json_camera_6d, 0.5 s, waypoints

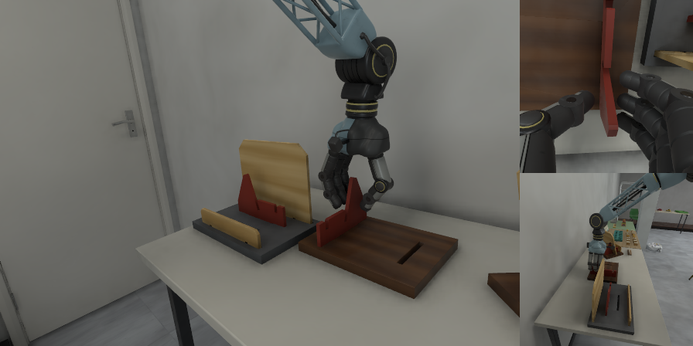R 206 53 657, 4 94 33, -67 -23 71, 28, tips 0 -27 176, 30 24 178, 0 24 178, -30 24 178. Camera 1104, -10 -96 -26
{"arm": {"position": [0.206, 0.053, 0.657], "rotation": [-0.741, 0.250, -0.623, -0.670, -0.225, 0.707], "gripper": 0.028, "thumb": [0.000, -0.027, 0.176], "index": [0.030, 0.024, 0.178], "middle": [0.000, 0.024, 0.178], "ring": [-0.030, 0.024, 0.178]}}

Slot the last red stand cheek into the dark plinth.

{"arm": {"position": [0.201, 0.020, 0.648], "rotation": [-0.741, 0.252, -0.622, -0.670, -0.214, 0.711], "gripper": 0.032, "thumb": [0.000, -0.029, 0.176], "index": [0.030, 0.027, 0.178], "middle": [0.000, 0.025, 0.178], "ring": [-0.030, 0.025, 0.178]}}
